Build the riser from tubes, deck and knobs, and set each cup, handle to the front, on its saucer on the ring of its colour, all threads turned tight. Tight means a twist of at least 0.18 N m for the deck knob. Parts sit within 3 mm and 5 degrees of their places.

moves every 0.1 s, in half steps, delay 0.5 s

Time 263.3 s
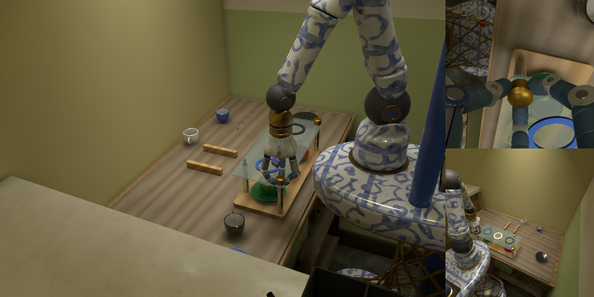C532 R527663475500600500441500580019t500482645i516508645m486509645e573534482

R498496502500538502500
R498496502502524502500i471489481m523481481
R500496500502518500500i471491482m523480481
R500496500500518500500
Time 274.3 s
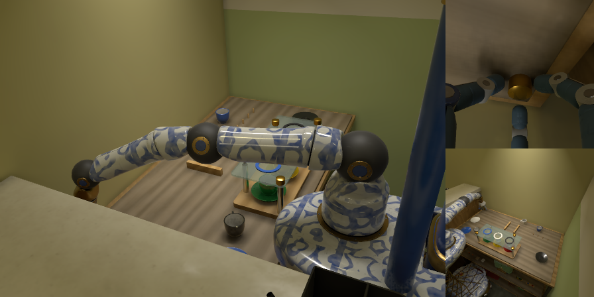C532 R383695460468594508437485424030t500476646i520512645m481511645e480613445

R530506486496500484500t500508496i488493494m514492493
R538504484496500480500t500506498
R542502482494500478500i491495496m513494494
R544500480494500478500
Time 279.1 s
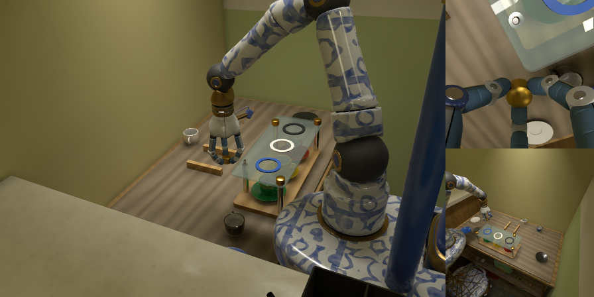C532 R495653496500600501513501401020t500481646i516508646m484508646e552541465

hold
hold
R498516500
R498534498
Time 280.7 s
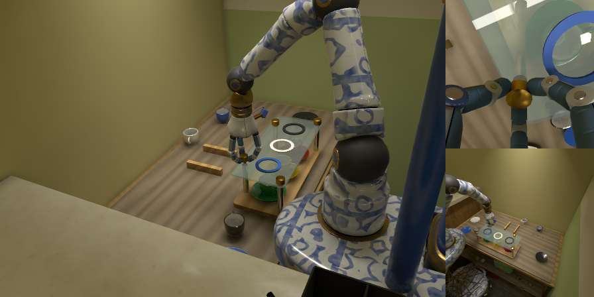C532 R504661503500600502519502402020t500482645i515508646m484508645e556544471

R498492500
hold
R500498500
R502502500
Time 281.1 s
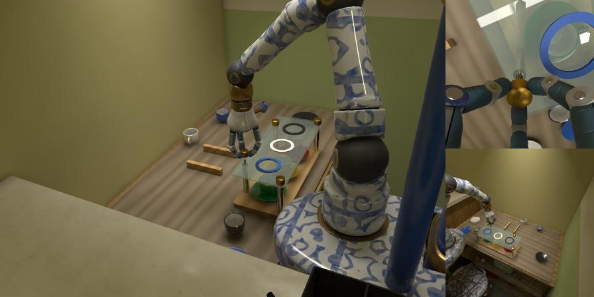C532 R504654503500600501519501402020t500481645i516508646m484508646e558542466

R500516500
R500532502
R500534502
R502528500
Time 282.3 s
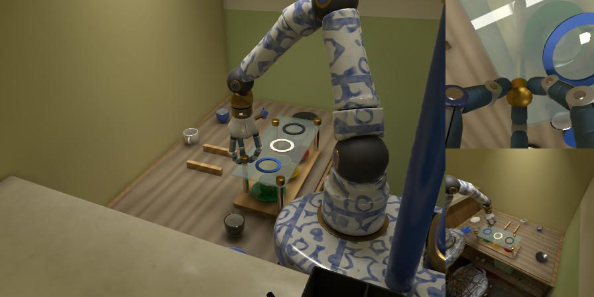C532 R504662503500600501519501402020t500481645i516508646m485508645e556545471

R500502502500620500500m515492492
R500502502500620500500
R500502502500622500500
R500502502500622500500
R500502502500620500500
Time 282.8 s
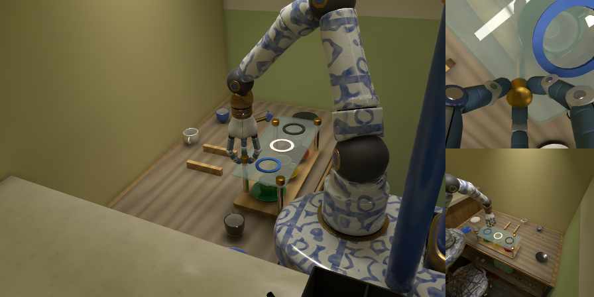C532 R504662503501600501472501404020t500481646i516508646m485508645e551543468

R500502502500620500500
R500502502500622500500
R500502500500622500500
R502502500500620500500
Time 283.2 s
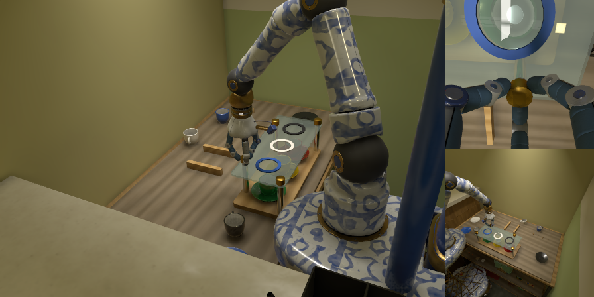C532 R504662503500600501408501462020t500481646i516508646m485509645e546542464

R502502500500620500500
R500502500500622500500e484500488
R500502500502620500500
R500502500502620500500t501514493i480491489m514491492
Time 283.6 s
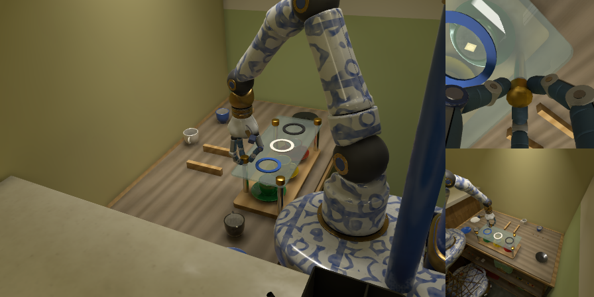C532 R504662504500600500413500549020t500481646i516507646m485509645e541541460

R500502500500622500500
R500502500500620500500
R500502500500620500500
R500502500500622500500
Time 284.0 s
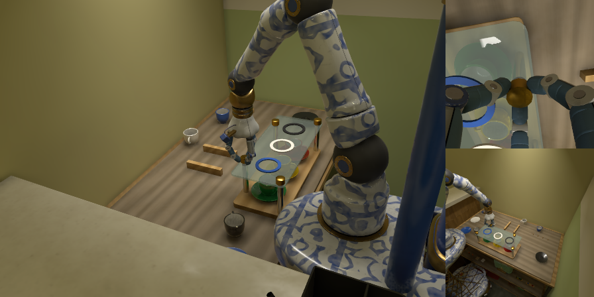C532 R505662503500600500484500599020t500481646i516507646m485509645e537541457

R500502500500622500500
R500504500502620500500t501510495i485492492m511494494
R500504500502620500500t500504499i495497498m504498499
R500502500500612500500t500499500i501500500m500501500
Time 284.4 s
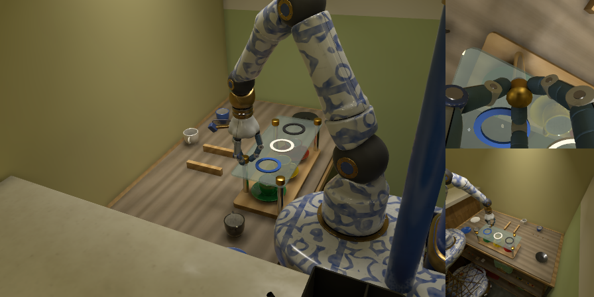C532 R505662503501600501566499575020t500481645i516508646m485508645e533541453

R500502502500572500500t500499500i501501500m499500500
R500504502t500498500i501501500m498501500
Rt500498500i502501500
Rt500497500i502502500m498501500
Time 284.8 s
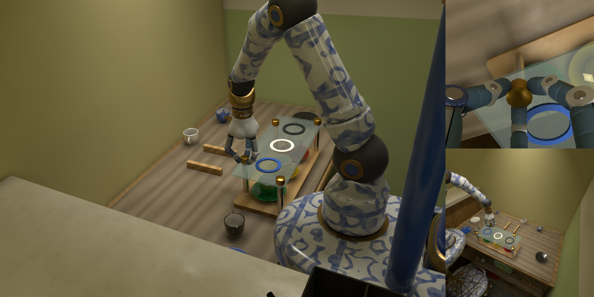C532 R505662503501600501600500494020t500481645i516508646m484508645e527542449

hold
R500498500500492500500t500499500
R500498500500454500500t500498500i504503500m497502500e518494512
R500500500500410500500t500498500m496503500
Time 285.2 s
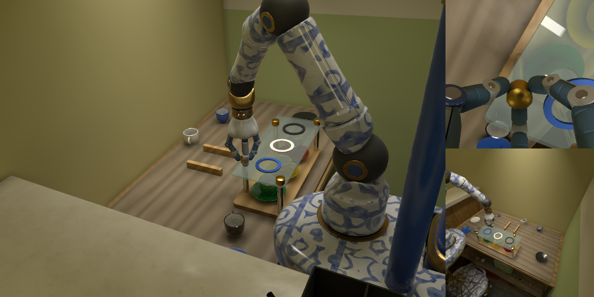C532 R504663503501600501588500453025t500479646i518509646m482509646e525543448

R500500500500390500500t500497501
R500498498498388500500m498502501
R500498500498388500500
R500498502500386500500
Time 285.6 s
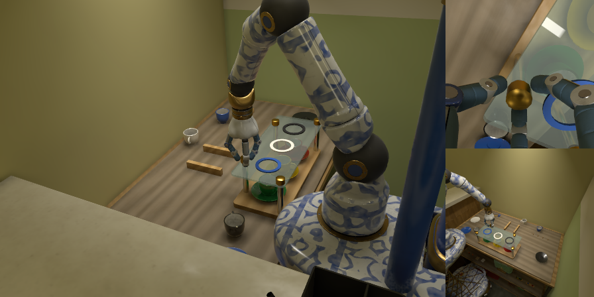C532 R504663503501600501594500467030t500476646i520511646m480511646e526542449

R500498500500386500500
R500498498500386500500
R500500500500386500500
R500500500498388500500
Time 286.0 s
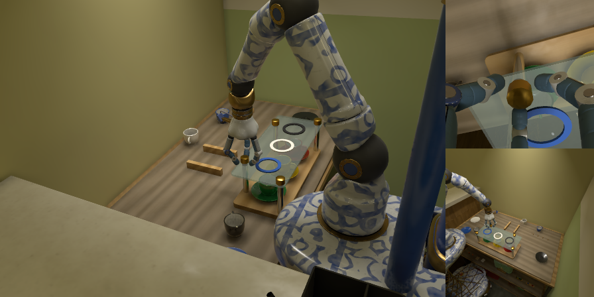C532 R505663503501600501588499548037t500473647i523513647m477513647e531541453

R500498500498388500500
R500498502500388500500
R500500500500386500500
R500500500500386500500
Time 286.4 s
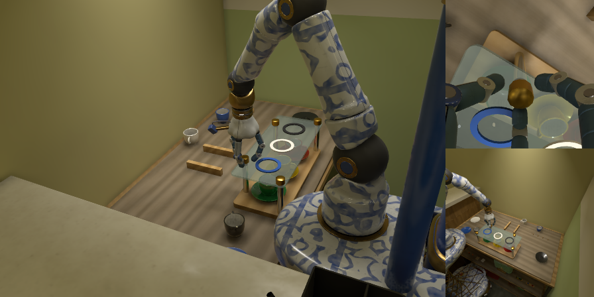C532 R505663503500600501520499598037t500473647i523513647m477513647e536541456

R500498500500388500500
R500498500500388500500
R500500500500386500500
R500500500500386500500
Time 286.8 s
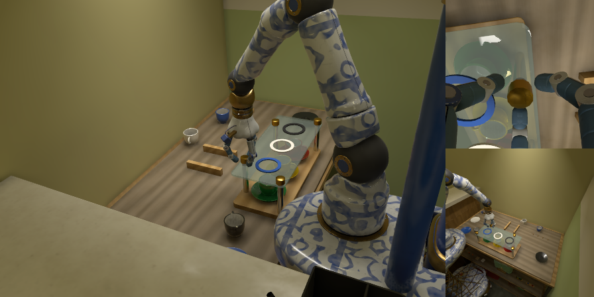C532 R505662503500600501440500580037t500473647i523513647m477513647e540541459

R500498500500386500500e526506522
R500498500500388500500
R500500500500388500500
R500500500500386500500
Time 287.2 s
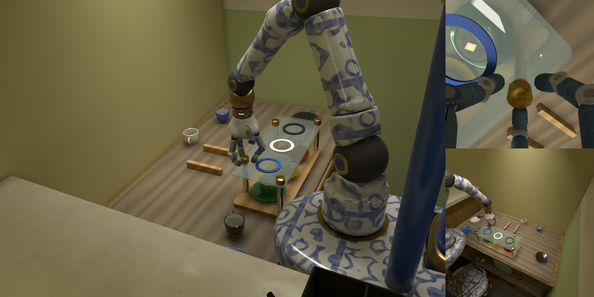C532 R505662503500600501400500507037t500473647i523513647m477513647e544541462

R500498500500386500500
R500498500500388500500t500503500i498499500m503498500
R500498500500388500500t500509500i493496500m508495500
R500500498500394500500t500503499i498499499m502499499
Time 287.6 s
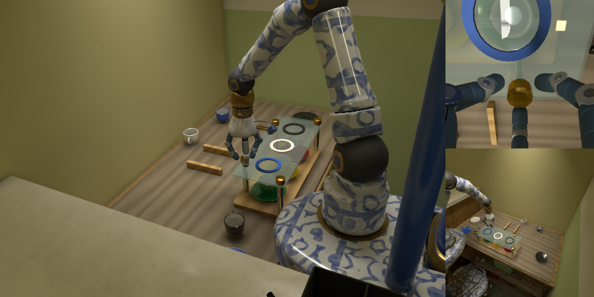C532 R505662503500600501429500429037t500473647i523513647m477513647e549542466

R500500500500434500500t500507497i491495496m509495496
Rt500504500i497499500m503498500
R500500500500498500500t500503501i498499501
Rt500501500i498499500m502499499
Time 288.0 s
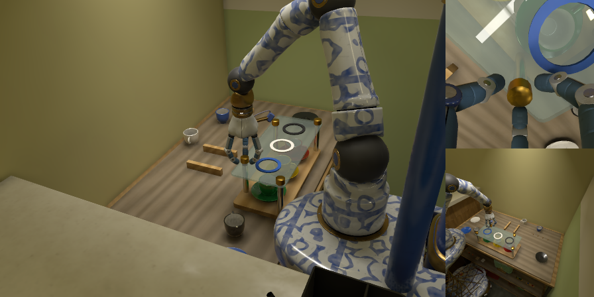C532 R504662503500600500507500400032t500476647i521512647m479512647e555544470

R500500498500508500500t500506496i490494495m510494494
R500500498500548500500t500508495i488493493m512493493
R500500500500590500500i489494494m511494494
R500498500500610500500t500511496i487493494m513493494
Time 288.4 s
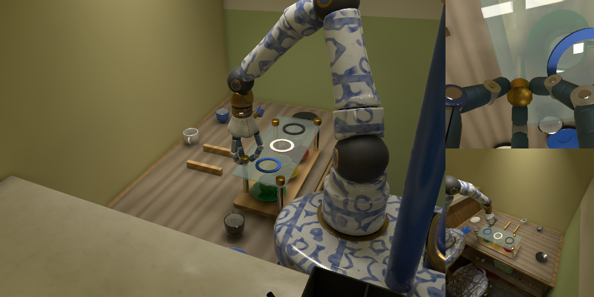C532 R504662503500600500536500407024t500480647i518510646m483510647e557545472

R502498500500614500500t500512495i485492493m514492493
R502498500500614500500t500514494i484491491m516491491
R500498500500612498500i483491491m517490491
R500498500500612498500i483490490m517490490
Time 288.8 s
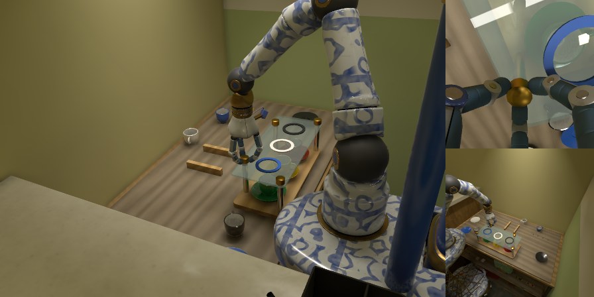C532 R504662503500600500502500400021t500481646i516509645m485509645e554544470

R502498498500614500500
R502498498500614500500
R500498498500614500500e486498488
R500498498500612500500
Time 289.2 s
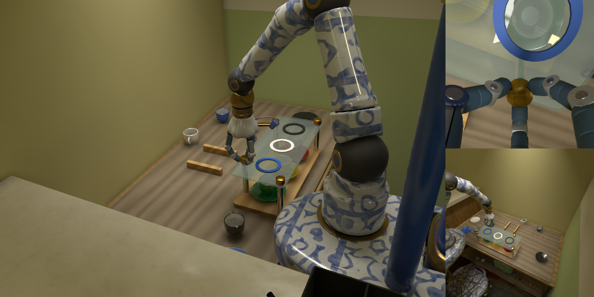C532 R504662503500600501426501433020t500482646i516509646m485509645e548542466

R500498498500612500500
R500498498500614500500
R500498498500614500500
R500498500500614500500
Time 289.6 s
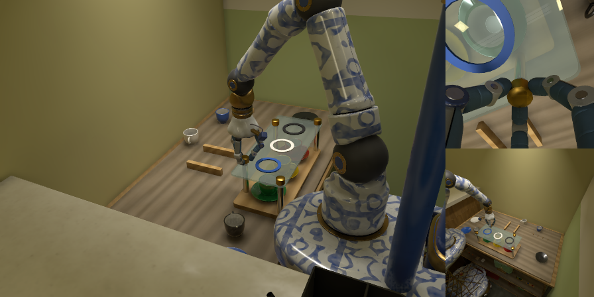C532 R504662503501600501401500513020t500482646i516509645m485509645e544541462

R500498500500612500500
R500498500500612500500
R500498500500614500500
R500498500502614500500
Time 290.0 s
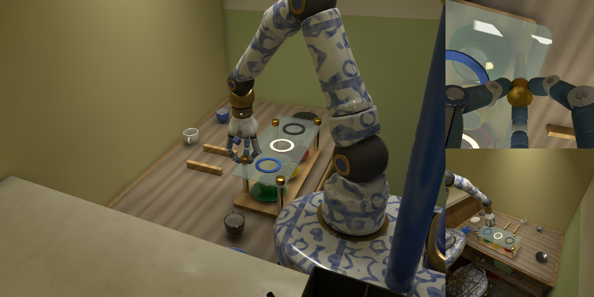C532 R505662503501600500445500583020t500482646i516509645m485509645e540541459

R500498500502612500500
R500498500500612500500
R500498500500614500500
R500498500502614500500
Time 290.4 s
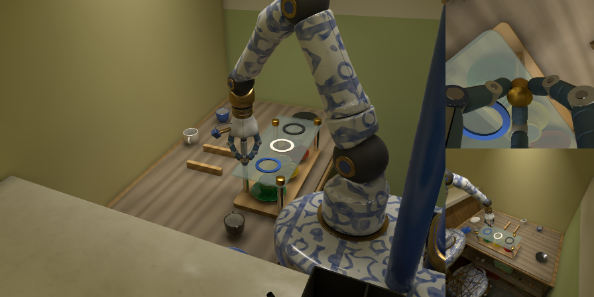C532 R505662503501600500527500596020t500482646i516509645m485509645e535541456

R500498502502614500500t500510496i487492493m513493494
R500498502500614500500t500503499i495497498m504498498e482504488
R500498502500606500500t500499500i501500500m499500500
R500498502500564500500t500499500i501501500m499500500
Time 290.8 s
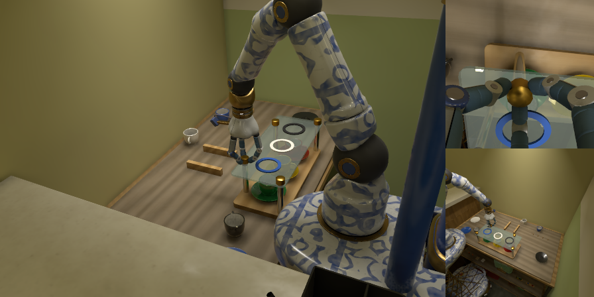C532 R505662503500600500590500543020t500482646i516509645m485509645e531541452

R500500500500522498500t500498500i502501500m499500500
Rt500498499m499501499
R502500500500500500500t500497499i502501499m498501499
Rt500498500i502501500
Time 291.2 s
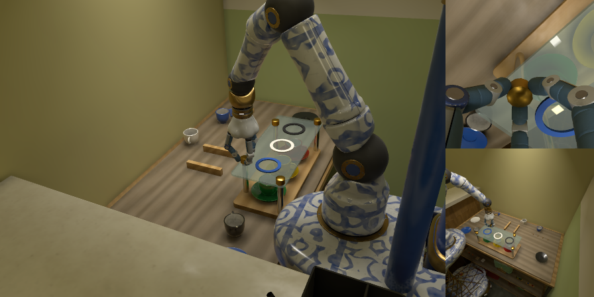C532 R504662503500600500592500462022t500481646i517509646m483509646e527542449

R500500500500492500500t500498500i502501500
R500500500500452500500t500497501i503502501m497502501
R500500500500408500500i503502501m497502501
R500498500500390500500t500497501i503502501m497502501
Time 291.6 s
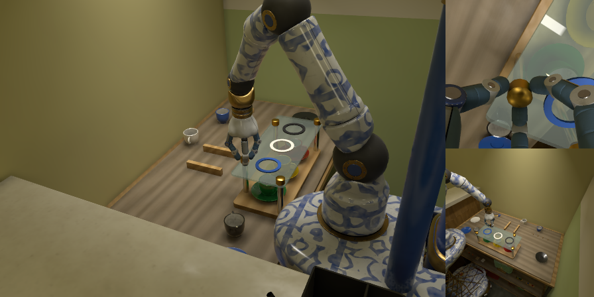C532 R504662503500600500588500453027t500478646i518510646m482511646e526542449

R500498500500386500500
R500500500500386500500m498501500
R500500500500386500500
R500500500500386500500
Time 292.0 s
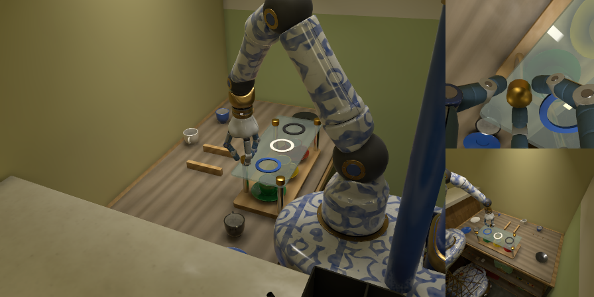C532 R505662503500600500599500486033t500475646i521512646m479512646e528542450

R500500500498386500500
R500498500498388500500
R500498500500388500500
R500500498500386502500
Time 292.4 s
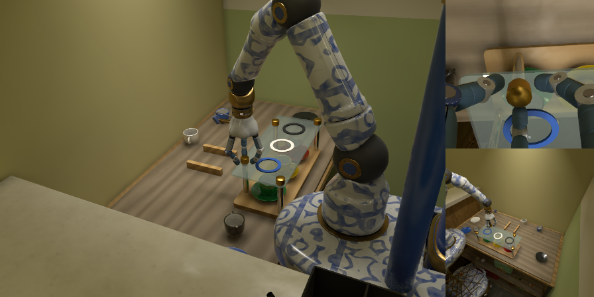C532 R505662503501600501575499566037t500473647i523513647m477513646e532541453

R500500498498386500500
R500500500500386500500e524502520
R500500500500386500500
R500498500500388500500
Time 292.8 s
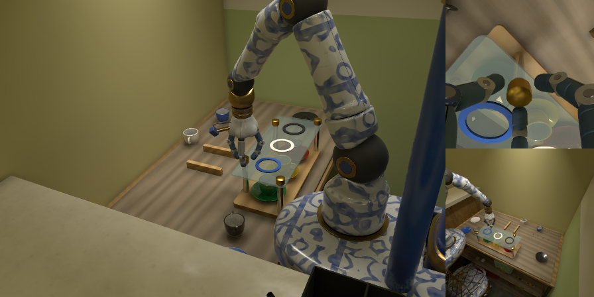C532 R505662503501600501499499600037t500473647i523513647m477514646e537541456

R498498500500388500500
R500500500500386500500
R500500500500386500500
R500500500500386500500
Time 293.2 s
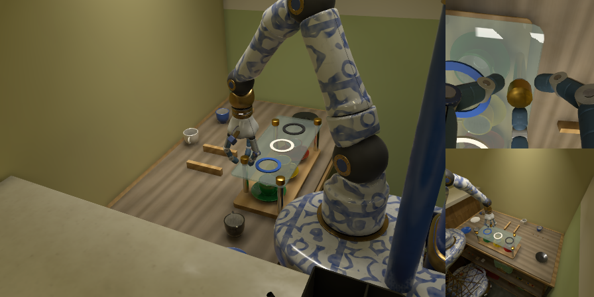C532 R505662503500600501423500564037t500473647i523513647m476514646e541541460

R500500500500386500500
R500500500500386500500
R500500500500388500500
R500500500500388500500
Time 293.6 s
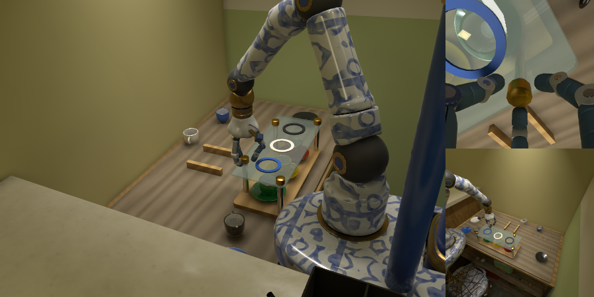C532 R504662503500600501401500484037t500473647i523513647m476514646e546542463

R500498500500386500500t500503500i497499500m502499500
R500498500500386500500t500509500i493496500m506496500
R500500500500394500500t500511500i491495500m510495501e532514524
R500500500500434500500t500505500i495497500m509495500
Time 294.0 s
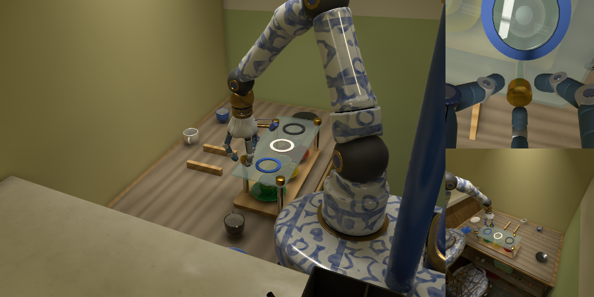C532 R504662503500600501448501415037t500473647i523513647m476514646e550543467

Rt500500499m504498500
R500500498500498500500t500505498i495497498m504498498
R500500500500500500500t500511495i488492493m510495494
Rt500517493i481489489m517491490
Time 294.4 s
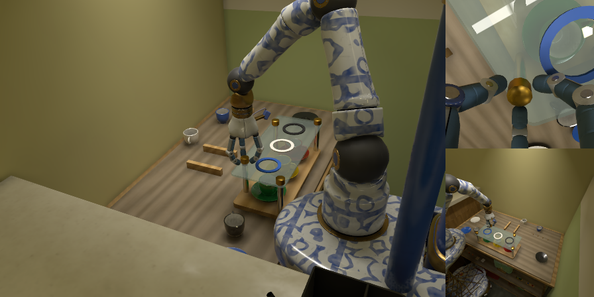C532 R504662503500600501528501404026t500480647i518511647m481511647e556545472

R502498500500508500500t500517492i480488488m518490489
R502498498500548500500
R502498498500590500500
R502498498500610500500
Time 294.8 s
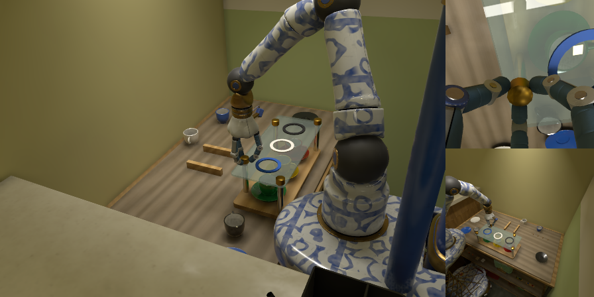C532 R504662503500600501538501408022t500481647i517510647m484509647e557546472

R500498498500616500500m518491490
R500498498500616500500
R500498498500616500500
R500498498500616500500
